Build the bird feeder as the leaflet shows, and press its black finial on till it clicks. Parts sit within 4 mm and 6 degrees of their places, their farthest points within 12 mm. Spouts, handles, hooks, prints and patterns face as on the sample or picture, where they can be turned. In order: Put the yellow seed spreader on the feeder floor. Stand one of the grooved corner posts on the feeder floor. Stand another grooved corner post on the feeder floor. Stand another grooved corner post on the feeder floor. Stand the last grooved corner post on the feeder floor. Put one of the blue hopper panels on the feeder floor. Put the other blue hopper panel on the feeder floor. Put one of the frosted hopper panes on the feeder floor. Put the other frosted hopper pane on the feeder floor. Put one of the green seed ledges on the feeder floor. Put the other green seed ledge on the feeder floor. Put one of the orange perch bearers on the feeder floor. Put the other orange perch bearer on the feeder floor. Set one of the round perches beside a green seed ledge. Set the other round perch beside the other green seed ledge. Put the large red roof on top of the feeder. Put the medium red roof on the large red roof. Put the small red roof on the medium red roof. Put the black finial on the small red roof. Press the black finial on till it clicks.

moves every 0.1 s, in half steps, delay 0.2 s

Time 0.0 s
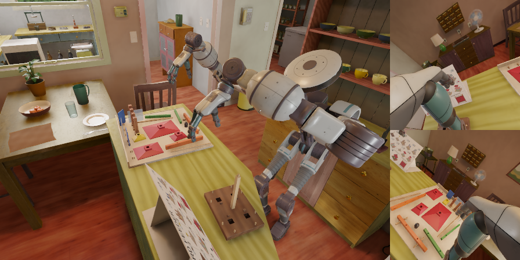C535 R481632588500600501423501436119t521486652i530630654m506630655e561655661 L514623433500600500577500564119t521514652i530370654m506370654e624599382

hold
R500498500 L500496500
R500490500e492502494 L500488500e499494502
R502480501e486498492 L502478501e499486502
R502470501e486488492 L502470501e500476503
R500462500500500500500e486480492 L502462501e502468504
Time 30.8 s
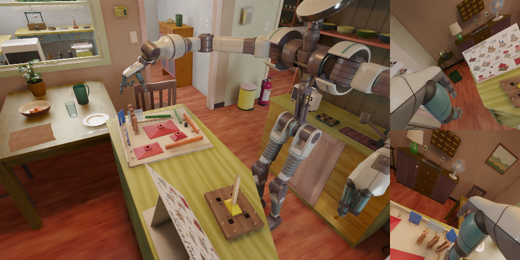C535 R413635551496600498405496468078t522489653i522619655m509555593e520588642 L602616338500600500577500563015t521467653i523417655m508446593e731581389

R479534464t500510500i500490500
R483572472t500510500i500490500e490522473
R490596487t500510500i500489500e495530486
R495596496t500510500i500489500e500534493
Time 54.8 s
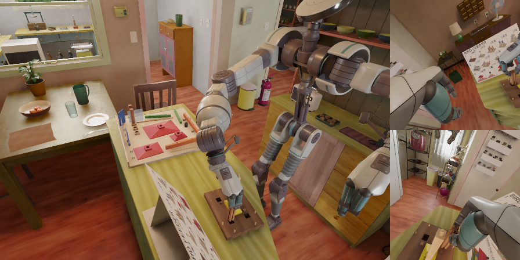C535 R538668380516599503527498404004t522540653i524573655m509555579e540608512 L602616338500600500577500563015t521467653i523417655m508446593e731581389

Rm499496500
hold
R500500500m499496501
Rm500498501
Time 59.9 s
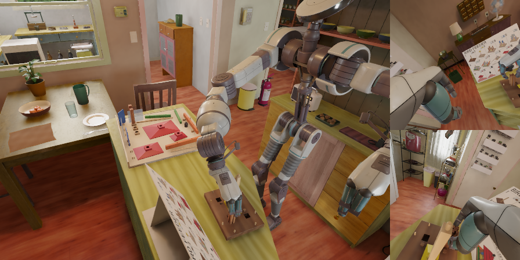C535 R538672379519598500522496403015t521533653i523584655m509553591e540610514 L602616337500600500577500563015t521467653i523417655m508446593e731581389

R474442535501508498500e457466545
R451462563502516501500
R435484584502520501500
R430496590502520501500
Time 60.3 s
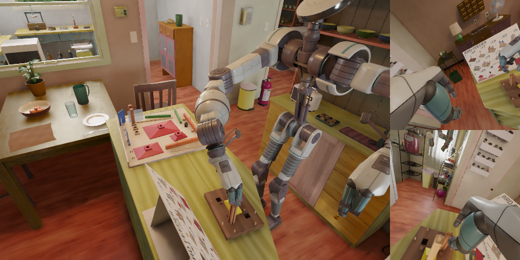C535 R535660384518598499518496402015t521533653i523583655m508554592e531603523 L602616337499600500577500563015t521467653i523417655m508446593e731581389

R432502589502520501500e446488599
R434500585502520501500e452482594
R434500585502520501500e461484593
R433502587503520502500e466488592
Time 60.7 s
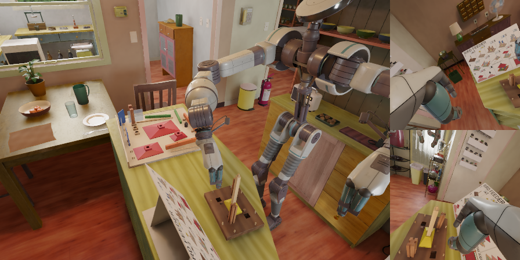C535 R520658403516599497502497400015t521533653i523583655m508554593e518601545 L601616338500600500577500563015t521467653i523417655m508446593e731581389

R432500589503520502500e470486590
R433502590502520501500e474488588
R433502587502522501500e481488586
R433500587503522502500e485488581
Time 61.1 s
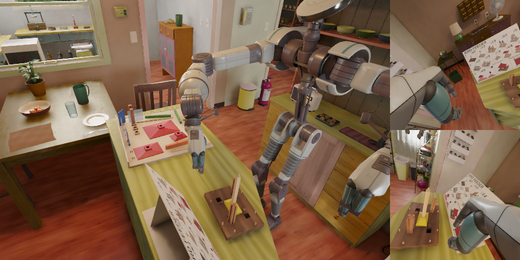C535 R504658425513599496484498401015t521533653i523583655m508554593e512598565 L602616338500600500577500563015t521467653i523417655m508446593e731581389

R433500587503520502500e488488580
R433502587503520502500e492490578
R433498587503520502500e496488576
R433498587502520501500e497488575
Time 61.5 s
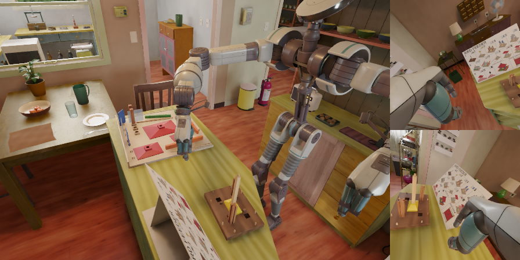C535 R491659442511599495471499404015t521533653i523583655m508554593e509596583 L602616338500600500577500563015t521467653i523417655m508446593e731581389

R434504588502520501500e499490572
R433504587503522502500
R432498584503522502500
R433500587503520502500
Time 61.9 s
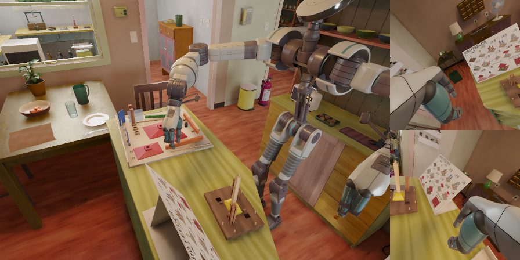C535 R474658464508599495454499411015t521533653i523583655m508554593e509593600 L602616338499600500577500563015t521467653i523417655m508446593e731581389

R434502588502520504500e508490563
R433500587502520504500e509486559
R434500585503520502500e509490554
R433502587503522502500e512494551
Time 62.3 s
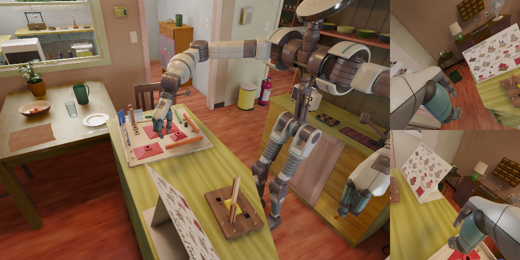C535 R462658480506600495442499418015t521533653i523583655m508554593e511592613 L602616338500600500577500563015t521467653i523417655m508446593e731581389

R433500587502522504500e513494550
R433496587500520503500e513494547
R433502587502520501500e512498541
R433502587503522502500e511498538
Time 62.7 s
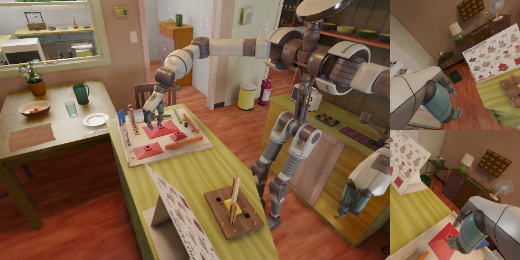C535 R447658499503600495430499429015t521533653i523583655m508554593e514591624 L602615338499600500577500563015t521467653i523417655m508446593e731581389

R433498587502522504500e511494536
R434502585502520504500e511496533
R433500587502520504500e510496527
R433500587503522502500e509498524
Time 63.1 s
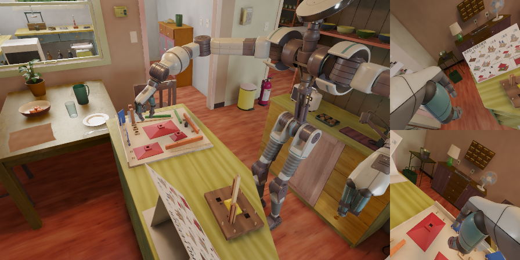C535 R431658521501600496419498442015t521533653i523583655m508554593e516590632 L602616338500600500577500563015t521467653i523417655m508446593e731581389

R433498587503522502500e507498520
R434504585503520502500e506500515
R433498587502520504500e506498515
R434500585502522504500e504498511
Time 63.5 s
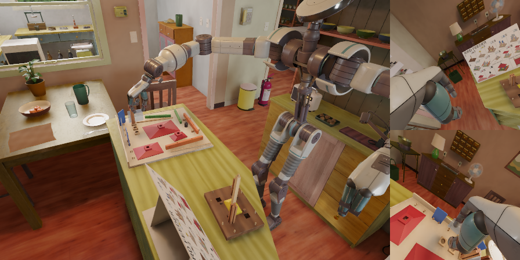C535 R418659538499600498411498454015t521533653i523583655m508554593e518590637 L602616338500600500577500563015t521467653i523417655m508446593e731581389

R443518577502520504500e502506504
R452528561502516504500e501510498
R471534536
R492540511
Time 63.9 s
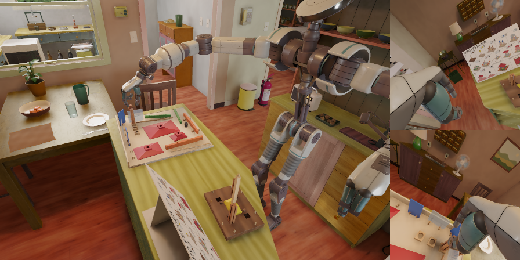C535 R405660556497600499405496468015t521533653i523583655m508554593e518591638 L602616338500600500577500563015t521467653i523417655m508446593e731581389

R501526498
R501506496
hold
R502502501
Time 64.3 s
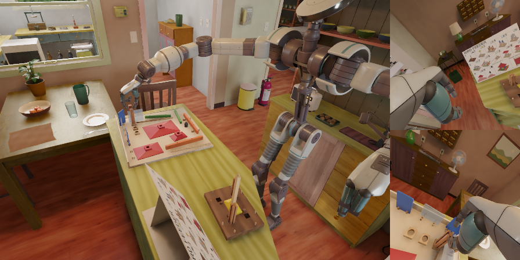C535 R402666559496600499405496470015t521533653i523583655m508554593e518593637 L602616338500600500577500563015t521467653i523417655m508446593e731581389

hold
hold
hold
hold
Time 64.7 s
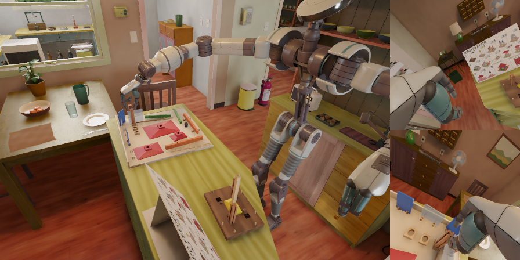C535 R403666559496600499405496470015t521533653i523583655m508554593e518593637 L602616338500600500577500563015t521467653i523417655m508446593e731581389

R499500502
hold
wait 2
R504516498
R508530499
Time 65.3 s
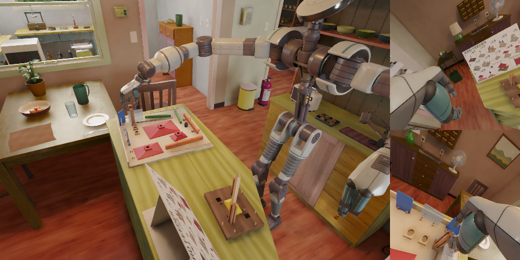C535 R402666559496600499405496470015t521533653i523583655m508554593e518593637 L602616338500600500577500563015t521467653i523417655m508446593e731581389

R507536500
R500530500
R498520499
R500508500
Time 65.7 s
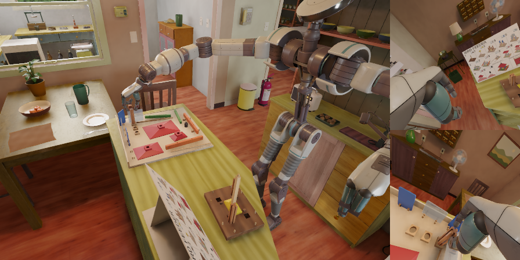C535 R403673559496600500405496470015t521533653i523583655m508554593e519596637 L602616338500600500577500563015t521467653i523417655m508446593e731581389

hold
hold
hold
hold
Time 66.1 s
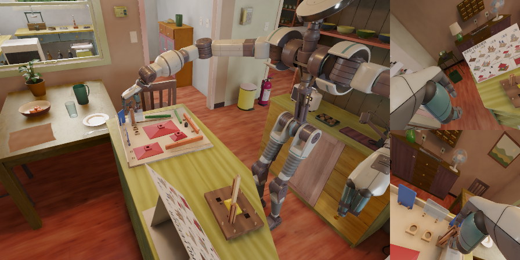C535 R403674559496600499405496470015t521533653i523583655m508554593e519596637 L602616338500600500577500563015t521467653i523417655m508446593e731581389

Rt500503500i500497500
Rt500505500i500496500
Ri501496500
Rt500504500i501496500
Rt500504500i501496500
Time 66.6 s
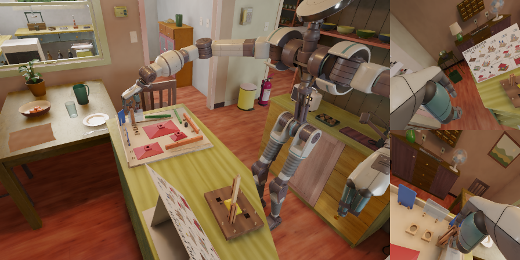C535 R403674559496600500405496470010t522537653i523580655m508554593e519596637 L602616338500600500577500563015t521467653i523417655m508446593e731581389

Rt500504500i500496500
Rt500501500i500498500
Rt501508498i501492498m500500499
Rt502518494i503483494m500500496
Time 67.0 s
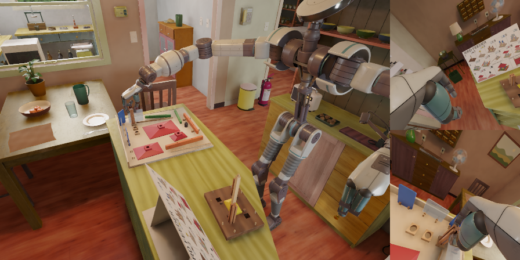C535 R403674559496600500405496470006t522539654i524577655m508554593e519596637 L602616338500600500577500563015t521467653i523417655m508446593e731581389

Rt502525491i504476491
R500492500m500500496
R500474500t503524491i504476491m500500496
R501454498m500500496e500476507
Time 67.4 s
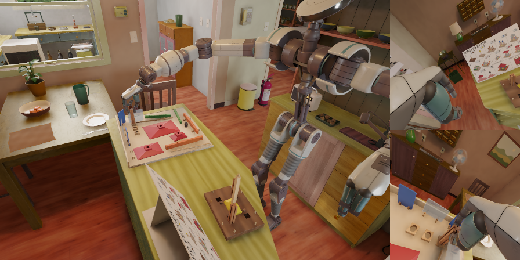C535 R403673559496600500405496470003t521542653i524576654m509554589e519596637 L602616338500600500577500563015t521467653i523417655m508446593e731581389

R505436494500498500500t503521493i503479492m500500496
R522440474501492498500t502513496i501485495m500500496
R546460445501484498500t502509498i500489497m500500496
R564484423500478500500m500500496e500492503
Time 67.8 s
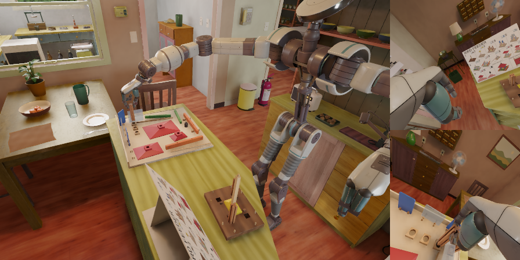C535 R407661555496600500406496466003t521541653i524576655m509554583e519591639 L602615338500600500577500563015t521467653i523417655m508446593e731581389

R569494417500476500500m500501497e498494499
R569496417500476500500t502514496i502487496m500501498e496498492
R570500415498474499500t502517495i502485495e494500488
R570498415498474499500t502518494i502484494
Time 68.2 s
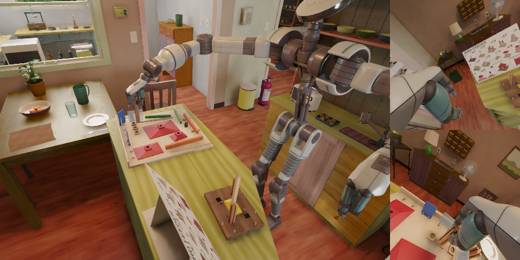C535 R420659539495600499413496452005t521540653i524576655m509555579e519590639 L602616338500600500577500563015t521467653i523417655m508446593e731581389

R569500417500476497500t503520493i503481493
R569498417501476498500t503521493i503480493
R570500415500476500500t503522492i504479492e490498473
R570500415498476499500e488498469
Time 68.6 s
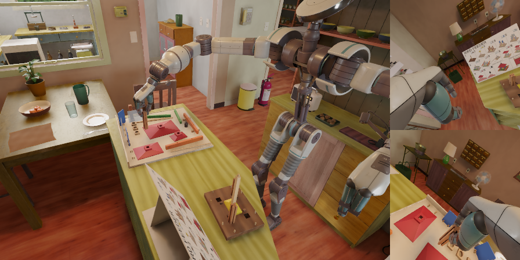C535 R435659521496600499423496436004t522541653i524576654m509555579e517591634 L602616338500600500577500563015t521467653i523417655m508446593e731581389

R569498417498476499500t503523492i504478492e488500466
R571500418500476497500t503521493i503479493e487504463
R569498417498476499500t502514496i501486496m500501499e488502459
R570498415498476499500t502511497i501489497e486502455
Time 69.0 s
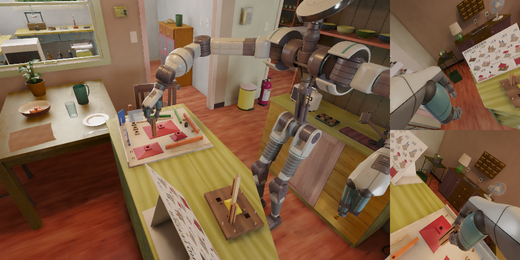C535 R452659500497600498438496422003t522542653i525576655m509555579e514591627 L602616338500600500577500563015t521467653i523417655m508446593e731581389

R569500417500476500500t502510497e487504450
R572502416501474498500e487506448
R569494414498476499500e489502444
R569498417498476499500t501512497e489504442
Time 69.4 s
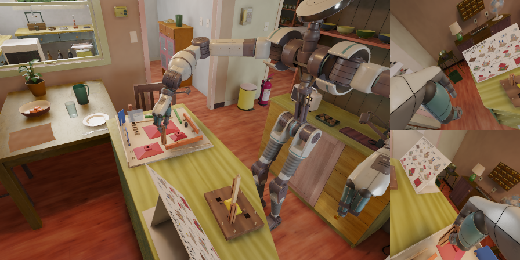C535 R467659482497600497453497412005t522541653i524576655m509556578e511591616 L602616338500600500577500563015t521467653i523417655m508446593e731581389

R568498418500476500500e490504440
R571500418500476500500e491506436
R570498415498476499500i502488496e495506434
R569498417498476499500e497506430
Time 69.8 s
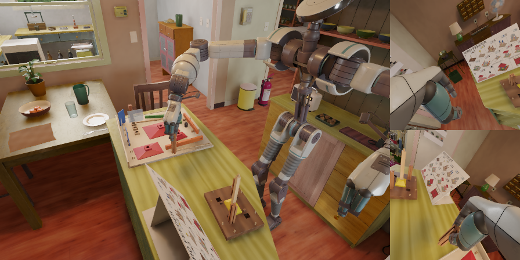C535 R482659463498600497470497405005t522541653i524576655m509556578e509592603 L602616338500600500577500563015t521467653i523417655m508446593e731581389

R569498417498476499500e499506427
R571500418500476500500e500508423
R569500417500476500500e502508420
R570500415498476499500e506508418
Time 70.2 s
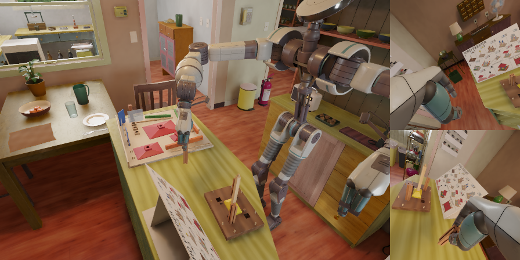C535 R497658445499600497488497401005t522541653i524576655m509556578e509593587 L602616338500600500577500563015t521467653i523417655m508446593e731581389

R569498417498476499500e509508417
R569498417500476500500e513510415
R569500417500476500500t502513496i501487496e518512412
R570496415497476500500t502515495i501486495e523510412
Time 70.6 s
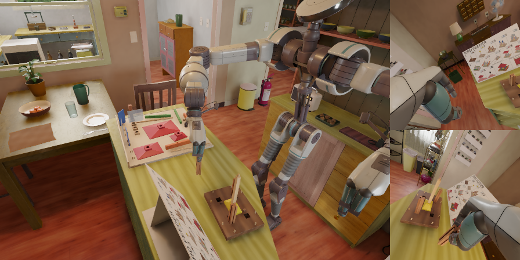C535 R512658426500600497507497400005t522541653i524576655m509556578e511595568 L602616338500600500577500563015t521467653i523417655m508446593e731581389

R570498415497476500500t503516495i502485495e528510411
R565514426500478500500t503518494i503482494e529520417
R549532441500484500500t503521493i504480493e527528433
R530544463500490500500t503522492i504479492e521532458
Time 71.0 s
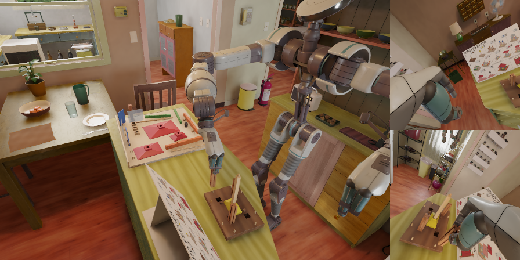C535 R526660409501600497524497403004t522541653i524576654m509556578e516598549 L602616337500600500577500563015t521467653i523417655m508446593e731581389

R512542484t502520493i503480493e512526481
R501530498t502517495i502482494e504516498
R499514504497500500500t501510497i500489497
R500502503
